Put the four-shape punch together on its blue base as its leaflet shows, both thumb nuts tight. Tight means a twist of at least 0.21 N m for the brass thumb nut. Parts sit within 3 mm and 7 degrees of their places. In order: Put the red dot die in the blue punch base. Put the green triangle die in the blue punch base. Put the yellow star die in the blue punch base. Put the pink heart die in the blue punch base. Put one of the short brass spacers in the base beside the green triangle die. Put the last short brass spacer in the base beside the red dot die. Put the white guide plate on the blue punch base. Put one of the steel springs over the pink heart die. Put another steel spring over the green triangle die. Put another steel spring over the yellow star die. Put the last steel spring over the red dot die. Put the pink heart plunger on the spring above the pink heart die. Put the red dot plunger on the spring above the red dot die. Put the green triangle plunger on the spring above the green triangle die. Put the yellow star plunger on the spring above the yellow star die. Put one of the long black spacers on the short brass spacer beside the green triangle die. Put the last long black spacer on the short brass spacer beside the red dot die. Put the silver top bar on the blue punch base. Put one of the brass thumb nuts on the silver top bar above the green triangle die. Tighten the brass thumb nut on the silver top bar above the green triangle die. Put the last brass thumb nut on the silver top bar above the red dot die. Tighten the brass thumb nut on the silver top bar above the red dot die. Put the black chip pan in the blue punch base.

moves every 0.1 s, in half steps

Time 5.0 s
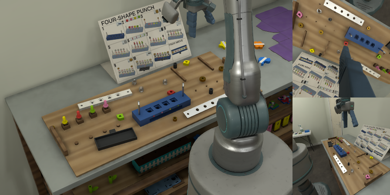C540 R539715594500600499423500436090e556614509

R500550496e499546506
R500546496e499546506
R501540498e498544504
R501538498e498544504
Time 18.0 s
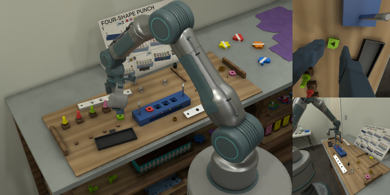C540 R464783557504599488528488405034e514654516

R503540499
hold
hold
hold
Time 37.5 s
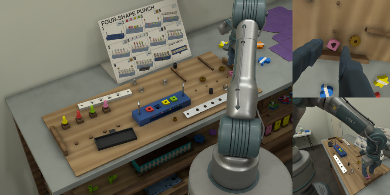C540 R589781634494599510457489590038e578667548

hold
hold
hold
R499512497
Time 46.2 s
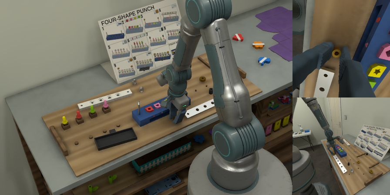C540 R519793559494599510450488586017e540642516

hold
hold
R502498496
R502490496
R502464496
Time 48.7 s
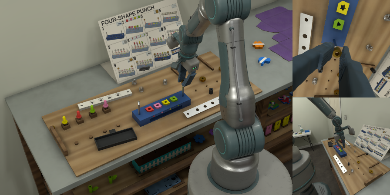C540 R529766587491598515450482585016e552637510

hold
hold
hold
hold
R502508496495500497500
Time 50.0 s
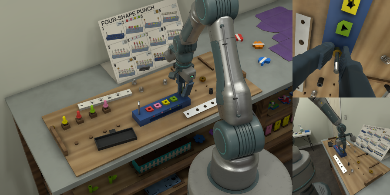C540 R529783586498600504449496586016e547646524

R501508498500500500510
R501502498
hold
hold
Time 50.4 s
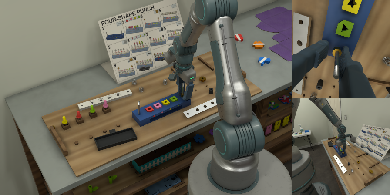C540 R529784586498600504449496586026e547646526

hold
R499496497
R498490499
R498468499
R498440499
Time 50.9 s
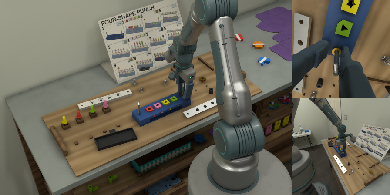C540 R529782587498600504449496586026e547645524

R495404496500494500500
R484388492500484500500
R443410480502454501500
R402450469500426500500
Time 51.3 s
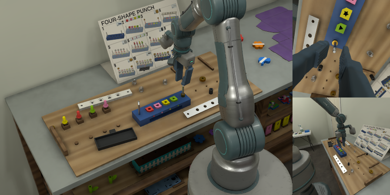C540 R524762585497600504437495577026e549639512

R379486462500406500500
R377506461499398502500
R381512461499396502500
R389512463498396504500
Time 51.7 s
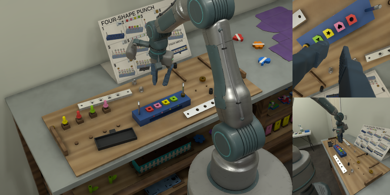C540 R499762578495600501402495518026e540640511

R396512463498394504500
R399512465498394504500
R401512466498396504500
R403510467498396504500
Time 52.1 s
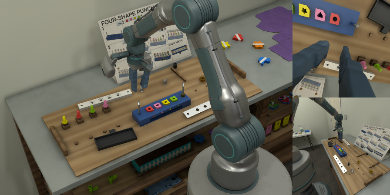C540 R478764572495600496417494445026e529645513

R406510469498396504500
R408510470499396502500
R409510468497396501500
R409510468497396501500
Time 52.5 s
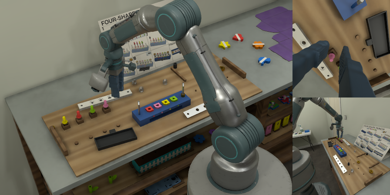C540 R461766567498600493469492405026e517651515

R410510470497398501500
R410510470498398499500
R406510469498398499500
R404510470499396502500
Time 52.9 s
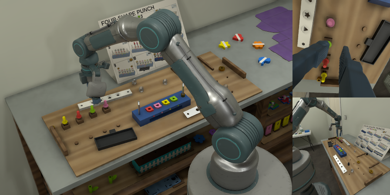C540 R441769561505599491542490410026e503661515

R401510471499396502500
R397510469500398500500
R389512467501398498500
R386514465500400500500
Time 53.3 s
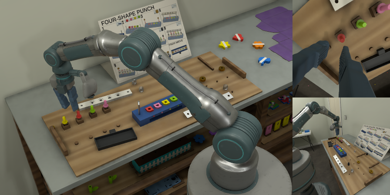C540 R416772554511599497595488472026e487676512

R396530468500410500500
R415544475502426501500
R450552485502454501500
R482546496501482503500
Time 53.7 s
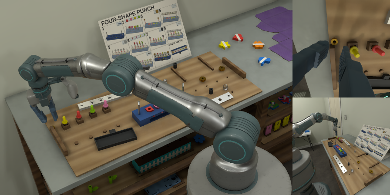C540 R397780549513599503596487525026e475697509

R502526501501496503500
hold
hold
hold
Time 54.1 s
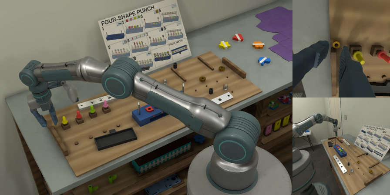C540 R397784549512599503596488527026e475698509

hold
hold
R506498501
R508496502
hold
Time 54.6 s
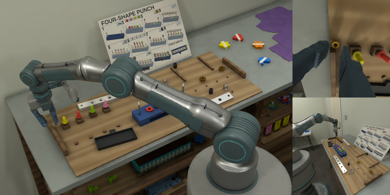C540 R398784549512599503596488527026e475698509

hold
hold
R504514502
R503528504
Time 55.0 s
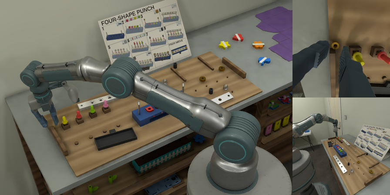C540 R398785549512599503596488527026e475698509

R503536504
R504530502
R503522499
R501514498499500502473
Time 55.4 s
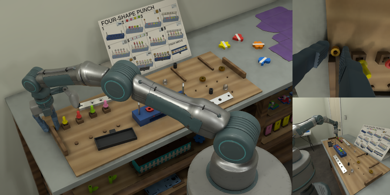C540 R397792550512599503596488527026e474702510

hold
hold
hold
hold
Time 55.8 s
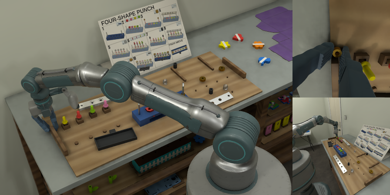C540 R396793549511599503596489527017e473703510

hold
hold
R513496502
R513488502501500498500
R513462502
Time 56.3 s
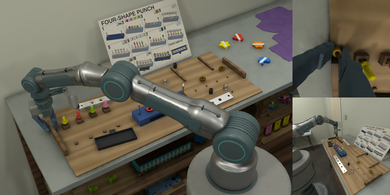C540 R396793549511599503596489526017e474702510

R514430502
R530398503
R549388504
R560414504
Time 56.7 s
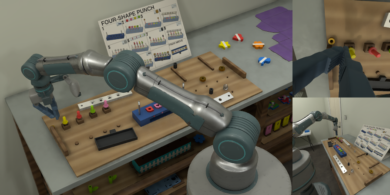C540 R401775550511599503596488526000e479689509

R543466503
R517496501499500497500
hold
hold
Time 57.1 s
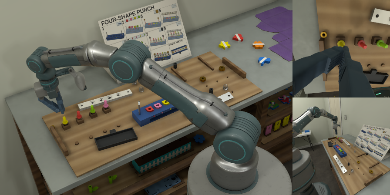C540 R406771551512599503596488526000e482683509

hold
R494512499500500500527
R479530497
R469546496501500498500
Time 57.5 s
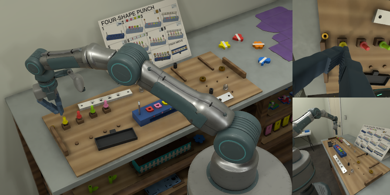C540 R404774550512599503596488526000e480687509

R467548495
R475542497
R486530498
R496514500502500501500
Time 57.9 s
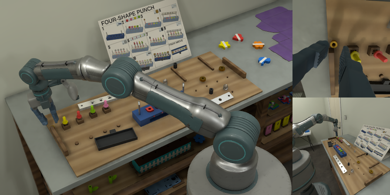C540 R398783550513599503596486526027e475699509

hold
R503496499
hold
R503500499
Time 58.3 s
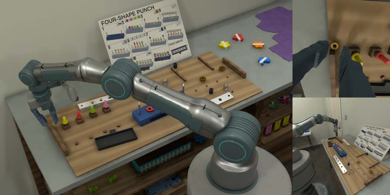C540 R397784550513599504596486526027e474700509

R503512499
R504526500
R504534500
R504532500
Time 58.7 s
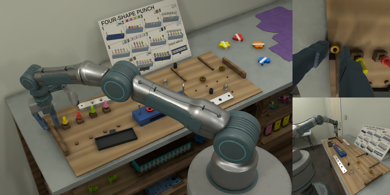C540 R397789550513599504596486526027e473702510

R501522498
R501512498500500500473
hold
R504500497
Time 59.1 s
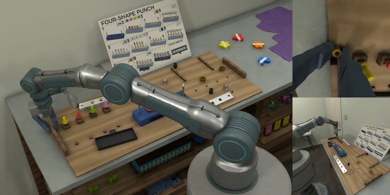C540 R397793550513599504596486526017e473705510

hold
R507498499
R507494499
R507486499
R507462499
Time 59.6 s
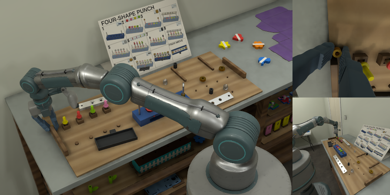C540 R396792550513599504596486526016e473705510

R510432498
R525400499
R543390503
R578412508
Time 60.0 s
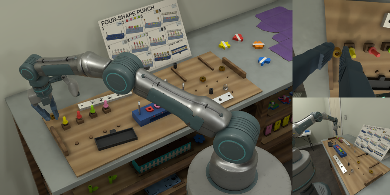C540 R401775550513599504596486526016e478691509

R608448511499500497500
R629472513500500496500
R636476512501500494500
R642478513501500494500
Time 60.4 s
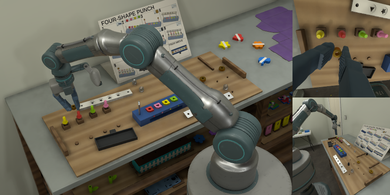C540 R422768552514599504595486526016e493666507

R642478514501500494500
R642480514
R642480514501500494500
R642478514
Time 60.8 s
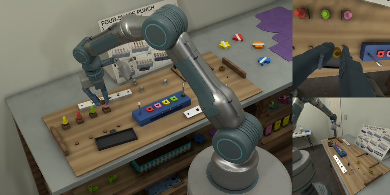C540 R455764555517599505595483527016e511650505

R640480513501500494500
R629484513
R614492512
R578506508500500496500
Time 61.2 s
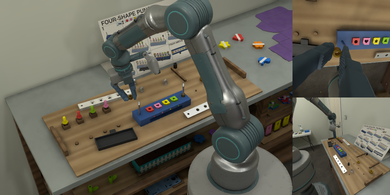C540 R481761557518598505595481527016e526641503

R540522504
R513520502
R504508502
hold
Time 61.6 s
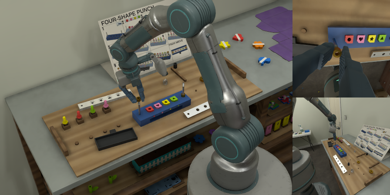C540 R486764558520598505594479527016e527641504

hold
hold
R501498498
R499498497
R499498497
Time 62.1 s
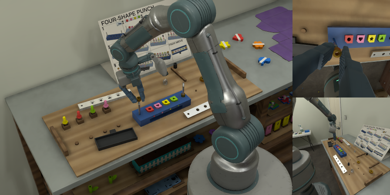C540 R486764558520598505594479527016e527641504

R499498497
hold
hold
hold
R504502500499500502500
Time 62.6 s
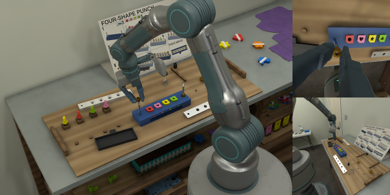C540 R486764557520598505594479527016e527641504

R505506503497500505500
R505506503
R504504500
R502504496
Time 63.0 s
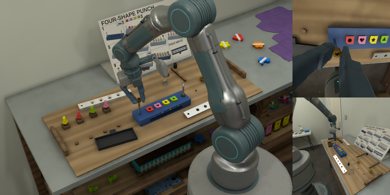C540 R487766558518598504595482527016e527641505

R501504498
hold
R503500499
hold
hold
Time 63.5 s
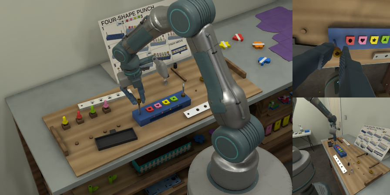C540 R487767558518598504595482527016e527642505

R501510498499500506500
R501522498498500513500
R503536499497502516500
R501544498494500517500
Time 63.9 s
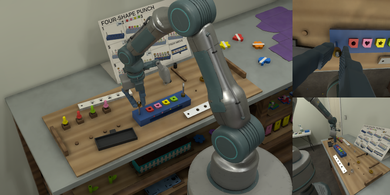C540 R487773558509600502596491526016e528642506

R501550498497500512500
R503546499
R504536497
R504526497
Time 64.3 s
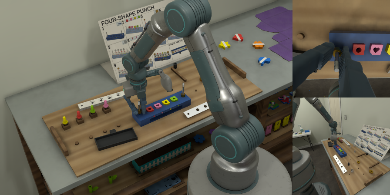C540 R486782558505600501596494527016e525645511

R504516497
R504510497500500500510
hold
hold
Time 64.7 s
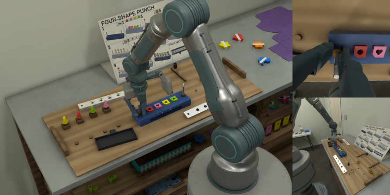C540 R487784558505600501596495526024e524646512

hold
hold
R502496501
R502490501
R503468499
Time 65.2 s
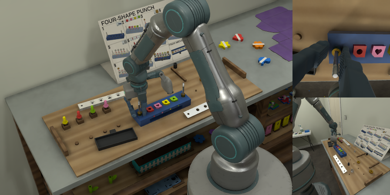C540 R487784558505600501596495527026e524646512

R503442499
R501408498500504500500
R494390504498512499517
R460422528498540499500
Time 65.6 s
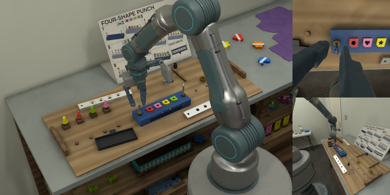C540 R486767558505600501597495523026e531640504

R425476555498572499500
R403526569499592497500
R404548567499602497500
R408556563501606498500
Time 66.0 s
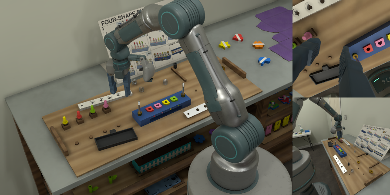C540 R469768571507600497593492464043e519651516

R410556563500604500500
R413560561499592502500
R422560556499578502500
R447556537499552502500
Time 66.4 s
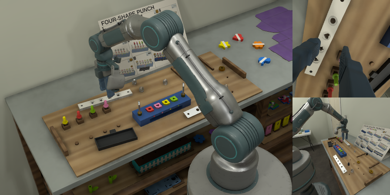C540 R453779583505600493555491417043e506670529

R474548518501526503500
R494528504503510504500
R500510500
hold
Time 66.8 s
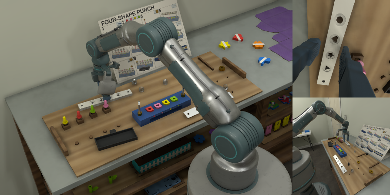C540 R448787586503600492539492408043e503676532

R500498500500500500500
hold
hold
R504514497
